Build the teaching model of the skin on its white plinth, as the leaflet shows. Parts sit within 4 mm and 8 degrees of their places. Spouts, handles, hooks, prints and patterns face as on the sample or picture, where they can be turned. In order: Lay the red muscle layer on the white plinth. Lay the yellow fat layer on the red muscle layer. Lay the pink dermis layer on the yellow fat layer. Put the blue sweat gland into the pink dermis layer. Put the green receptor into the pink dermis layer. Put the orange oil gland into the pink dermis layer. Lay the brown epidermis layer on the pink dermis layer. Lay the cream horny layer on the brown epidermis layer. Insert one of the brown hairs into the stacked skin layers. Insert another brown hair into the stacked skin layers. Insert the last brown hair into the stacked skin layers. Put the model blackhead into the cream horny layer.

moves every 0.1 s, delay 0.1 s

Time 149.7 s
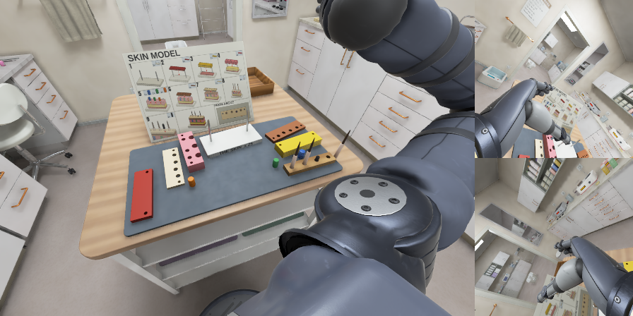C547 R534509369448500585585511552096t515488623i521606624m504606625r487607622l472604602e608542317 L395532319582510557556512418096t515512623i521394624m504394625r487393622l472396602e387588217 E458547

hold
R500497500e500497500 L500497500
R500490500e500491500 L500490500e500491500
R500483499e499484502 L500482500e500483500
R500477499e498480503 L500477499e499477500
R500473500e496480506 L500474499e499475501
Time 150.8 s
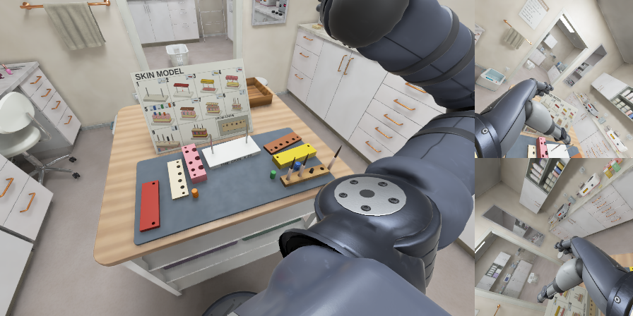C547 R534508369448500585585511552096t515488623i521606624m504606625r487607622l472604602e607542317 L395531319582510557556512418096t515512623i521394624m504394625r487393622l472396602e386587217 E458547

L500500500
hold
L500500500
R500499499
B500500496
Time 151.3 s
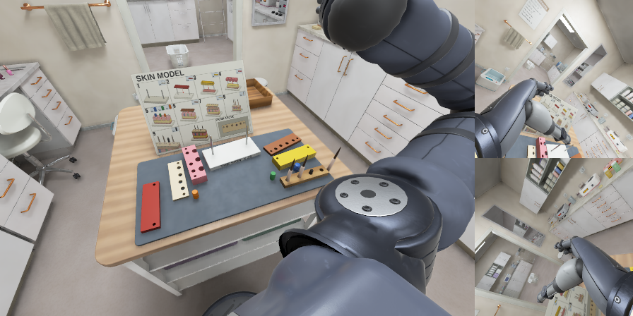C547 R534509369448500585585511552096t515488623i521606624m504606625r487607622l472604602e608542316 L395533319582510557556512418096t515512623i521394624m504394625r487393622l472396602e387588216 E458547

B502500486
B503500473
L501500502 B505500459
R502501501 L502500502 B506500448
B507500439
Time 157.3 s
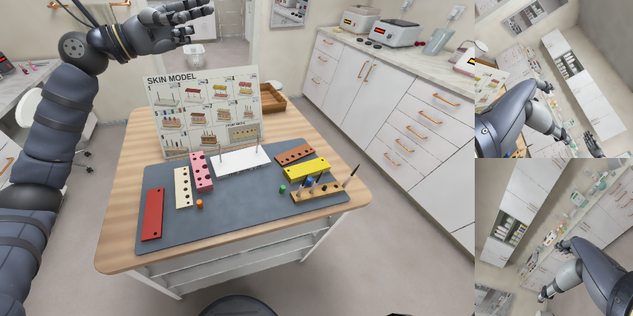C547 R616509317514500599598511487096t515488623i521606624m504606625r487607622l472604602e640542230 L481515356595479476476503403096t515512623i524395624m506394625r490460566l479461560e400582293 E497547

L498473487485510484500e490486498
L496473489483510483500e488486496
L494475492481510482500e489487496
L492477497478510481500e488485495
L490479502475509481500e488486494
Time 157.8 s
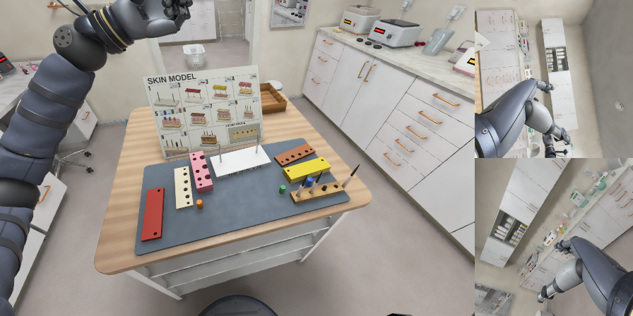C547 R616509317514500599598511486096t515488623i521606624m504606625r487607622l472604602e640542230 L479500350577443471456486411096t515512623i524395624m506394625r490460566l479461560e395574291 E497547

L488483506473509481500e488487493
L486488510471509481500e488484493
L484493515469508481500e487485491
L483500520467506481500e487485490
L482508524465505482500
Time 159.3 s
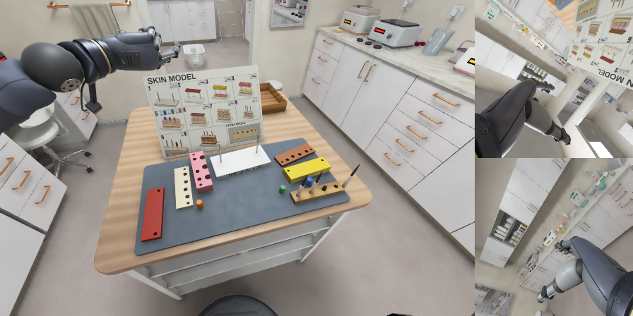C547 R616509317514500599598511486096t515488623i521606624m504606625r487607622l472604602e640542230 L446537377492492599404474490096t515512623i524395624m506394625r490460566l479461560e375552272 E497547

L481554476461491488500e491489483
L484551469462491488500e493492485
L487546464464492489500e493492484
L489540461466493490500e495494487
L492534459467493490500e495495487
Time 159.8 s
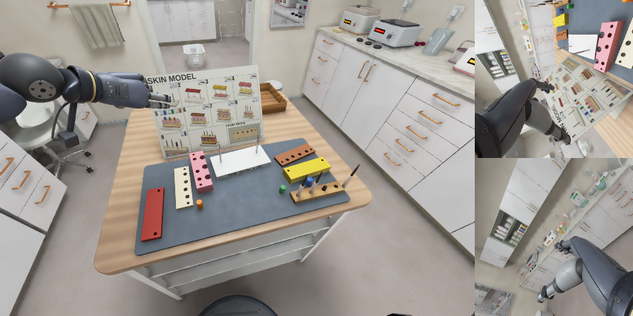C547 R616509317514500599598511487096t515488623i521606624m504606625r487607622l472604602e640542230 L437568360484561578401489488096t515512623i524395624m506394625r490460566l479461560e371547263 E497547

L495529458469494491500e495495487
L496522458472494492500e496497488
L498517460474495493500e496499489
L500513463477496493500e497500491
L500509466479497494500e497499491
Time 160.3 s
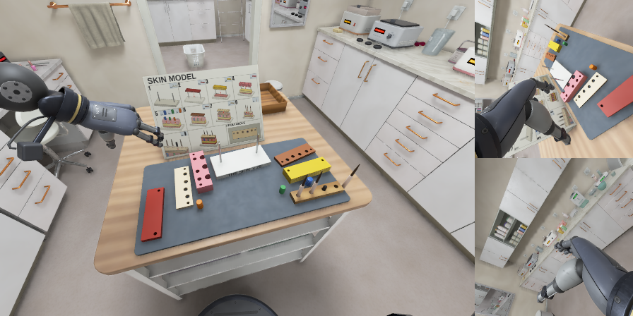C547 R616509317514500599598511487096t515488623i521606624m504606625r487607622l472604602e640542230 L435581337489592538402496481096t515512623i524395624m506394625r490460566l479461560e368545256 E497547

L500506470482498495500e498499493
L501504475485499496500e498500494
L501502480487499496500e499499496
L501501484490499497500
L500500489493499498500
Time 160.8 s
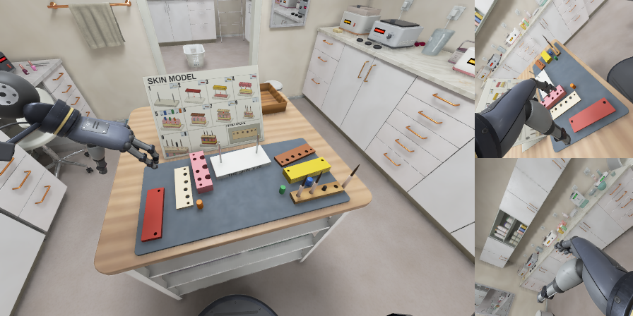C547 R616509317514500599598511486096t515488623i521606624m504606625r487607622l472604602e640542230 L436585320499600505403500478096t515512623i524395624m506394625r490460566l479461560e367545251 E497547

L500500493
hold
L500500500499500500500
hold
hold
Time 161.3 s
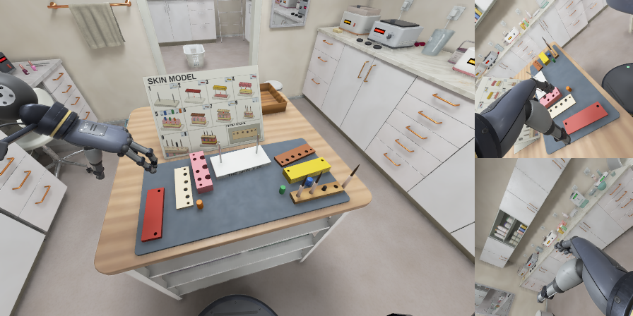C547 R616509317514500599598511486096t515488623i521606624m504606625r487607622l472604602e640542230 L436585317500600500403500477096t515512623i524395624m506394625r490460566l479461560e367546251 E497547

L500508499t500497501i500506501m500503500
L500517499t500489501i500515501m500512500
L500528499t500488501i500514501m500512500
L499538500t500488500i500510500m500512500
L499545499t500496500m500505500
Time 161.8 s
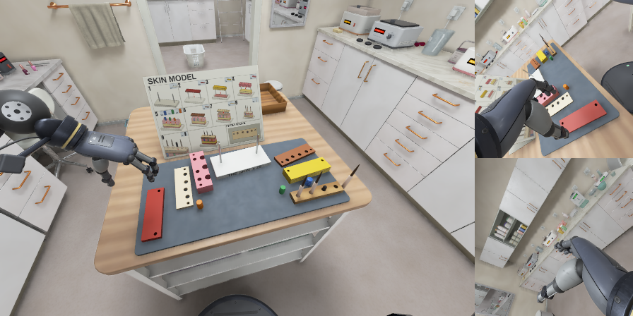C547 R616509317514500599598511486096t515488623i521606624m504606625r487607622l472604602e640542230 L436595317500600499403500477079t515501624i524409626m506405625r490460566l479461560e366548250 E497547

L499547499501500500500t500495500m500505500e501507501
L499546499t500493501i500503500l500500499
L500541499t500497500i500500499l501500500
L500531499t500495500i500503500m500503500l500500499
L500520500t500502500i500498500m500501500l501500500
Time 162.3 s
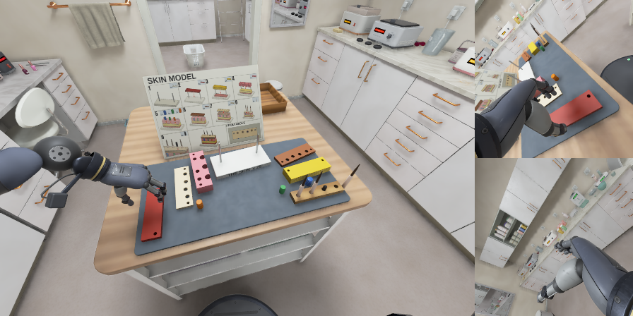C547 R616509317514500599598511487096t515488623i521606624m504606625r487607622l472604602e640542230 L436618316500600500403500477067t515494625i524412625m506411625r490460566l479461560e366552251 E497547

L500510500
Li500498500m500499500
hold
hold
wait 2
L500508500
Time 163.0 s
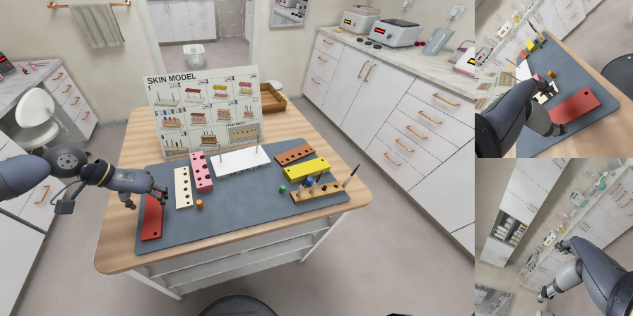C547 R616509317514500599598511486096t515488623i521606624m504606625r487607622l472604602e640542230 L436622316500600500403500477069t515496625i524411625m506411625r490460566l479461559e367553252 E497547

L500516500
L500522500
L499524500
L499519500
L500512500
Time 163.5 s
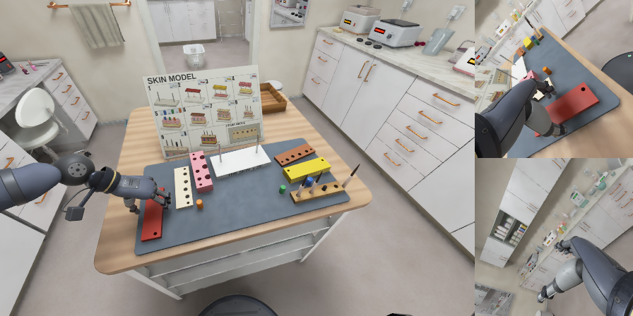C547 R616509317514500599598511486096t515488623i521606624m504606625r487607622l472604602e640542230 L435631316500600500403500477069t515496625i524411625m506411625r490460566l479461559e367556254 E497547

L500506500
hold
Li500501500
Lt500496500i500503500m500502500r500500499l500500499
Lt500490500i500506500m500506500r500500497l500500498
Lt501479499i499510500m500511499l500500497
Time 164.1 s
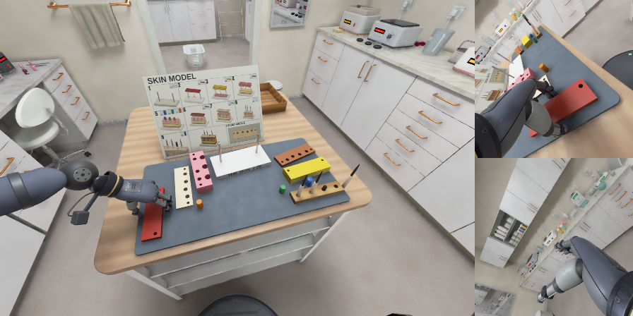C547 R616509317514500599598511486096t515488623i521606624m504606625r487607622l472604602e640542230 L435634317500600500403500477069t515496625i524411625m506412625r490460566l479461559e367557255 E497547

Lt502468495i499516499m500517497r500500497
Lt502468494i499516498m500516497r500500497l501499497
Lt502470492i499517497m500517496
Li499518497m500518496r500500497l501499498
Lt502470492i499518497r500499497l500500498
Ll500500498
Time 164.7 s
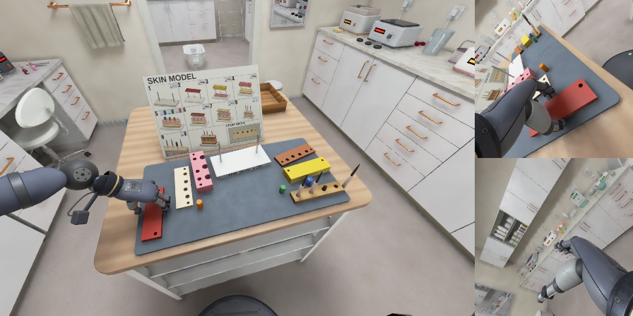C547 R616509317514500599598511486096t515488623i521606624m504606625r487607622l472604602e640542230 L435634317500600500403500477048t516484624i524421625m507421624r490460561l479460555e367557255 E497547

hold
L500500499t502470493i499516498r500499498l500499498
L501493500499499500500
L504486501499497500500e500493501
L511484504500492500500t502469492i498516497m499516496r500499499l500499499
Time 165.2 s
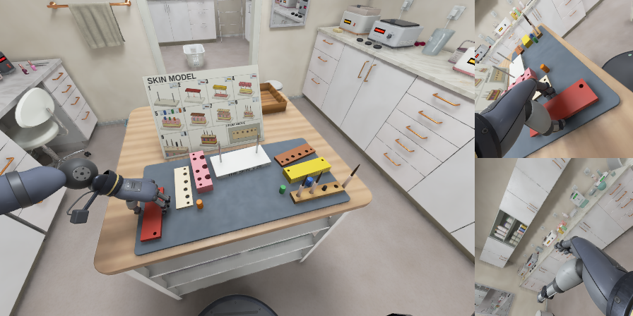C547 R616509317514500599598511486096t515488623i521606624m504606625r487607622l472604602e640542230 L436632317500600500403500476048t516485624i524422626m507422625r490459557l478459552e368557255 E497547

L518486506501486500500
L522487506500483500500
L523486507500482500500r499499499
L523486508500482500500
L524486508500481499500
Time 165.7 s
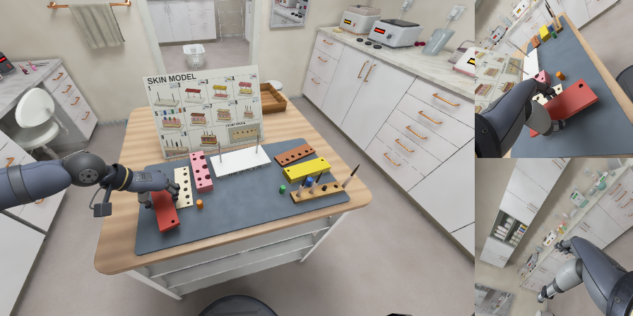C547 R616509317514500599598511486096t515488623i521606624m504606625r487607622l472604602e640542230 L445625320499600500412499453048t516485624i524422625m507422625r490458556l478458551e368553258 E497547

L524486508500481500500
L524487509500481500500
L524486512500481500500e514495526
L525487513500481500500e516493529
L525486516500481500500
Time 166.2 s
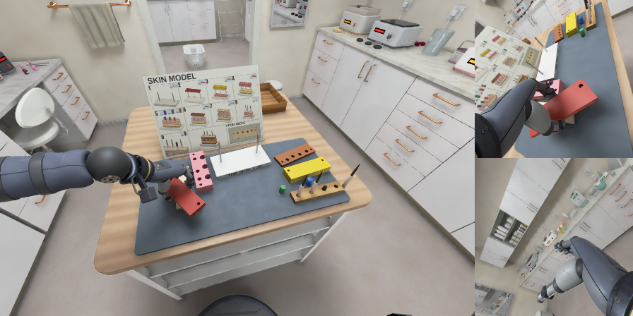C547 R616509317514500599598511487096t515488623i521606624m504606625r487607622l472604602e640542230 L459617326499600500436499423048t516485624i524422625m507422625r490457556l478458551e374550269 E497547

L526486518500481499500
L526487520500481500500
L526487522500481500500
L527487524500482500500
L528487526500482500500
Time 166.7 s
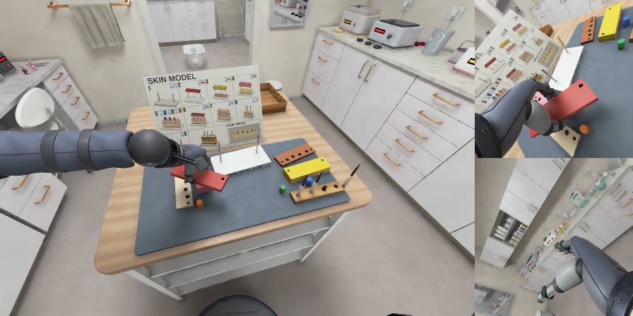C547 R616509317514500599598511486096t515488623i521606624m504606625r487607622l472604602e640542230 L472611335500600499464499407048t516485624i524422625m507422625r490457556l478458551e387548287 E497547

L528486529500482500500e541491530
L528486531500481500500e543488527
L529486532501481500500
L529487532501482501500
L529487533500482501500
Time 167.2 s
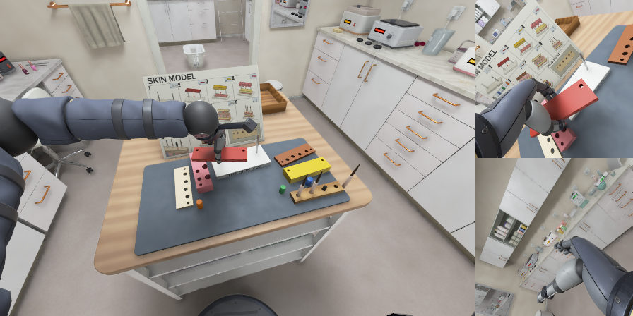C547 R616509317514500599598511486096t515488623i521606624m504606625r487607622l472604602e640542230 L487603352500600499498499400048t516485624i524422625m507422625r490457556l478458551e410543303 E497547

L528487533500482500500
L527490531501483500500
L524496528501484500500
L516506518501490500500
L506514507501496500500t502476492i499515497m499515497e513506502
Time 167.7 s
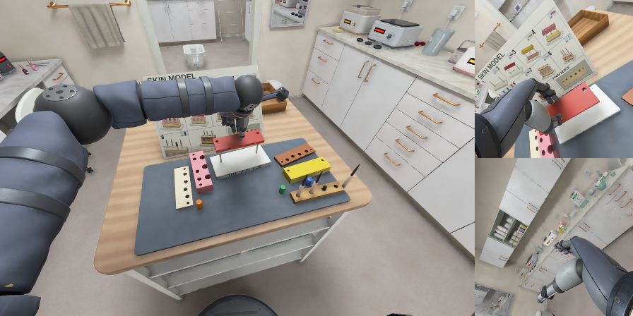C547 R616509317514500599598511486096t515488623i521606624m504606625r487607622l472604602e640542230 L503598370500600499533499406014t517463620i523434623m506434622r490457556l478458551e436543311 E497547

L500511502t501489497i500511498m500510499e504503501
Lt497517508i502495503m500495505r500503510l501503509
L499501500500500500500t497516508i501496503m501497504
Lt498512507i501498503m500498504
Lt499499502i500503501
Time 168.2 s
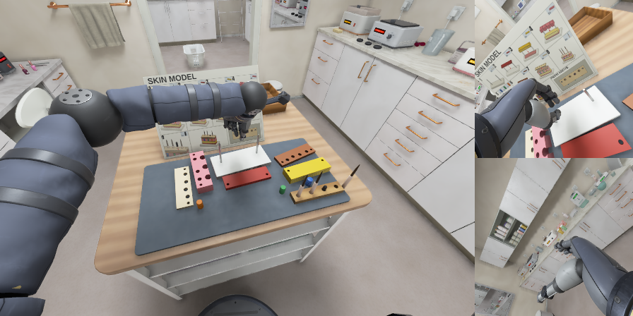C547 R616509317514500599598511486096t515488623i521606624m504606625r487607622l472604602e640542230 L504602371500600499535500406011t515463623i524437625m506437624r490460563l479461557e440545312 E497547

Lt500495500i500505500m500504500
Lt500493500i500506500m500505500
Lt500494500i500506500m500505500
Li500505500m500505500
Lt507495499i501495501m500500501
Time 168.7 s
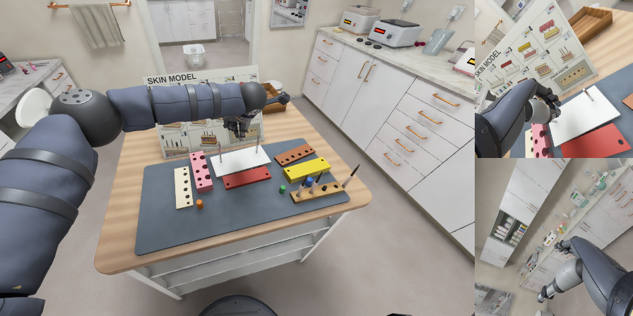C547 R616509317514500599598511486096t515488623i521606624m504606625r487607622l472604602e640542230 L504602371500600499535499406000t515459625i524444626m506444626r490460566l479461560e440545312 E497547

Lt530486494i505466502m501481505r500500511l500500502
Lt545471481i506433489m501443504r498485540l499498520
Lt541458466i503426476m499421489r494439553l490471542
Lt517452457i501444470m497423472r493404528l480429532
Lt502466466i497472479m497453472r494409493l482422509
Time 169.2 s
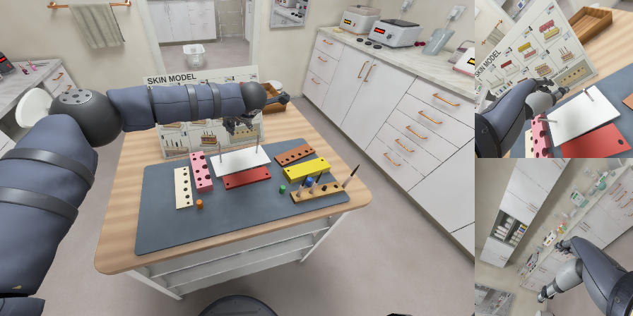C547 R616509317514500599598511486096t515488623i521606624m504606625r487607622l472604602e640542230 L504602371500600499535499406033t564426602i529375614m507381626r486430617l476450592e440545312 E497547

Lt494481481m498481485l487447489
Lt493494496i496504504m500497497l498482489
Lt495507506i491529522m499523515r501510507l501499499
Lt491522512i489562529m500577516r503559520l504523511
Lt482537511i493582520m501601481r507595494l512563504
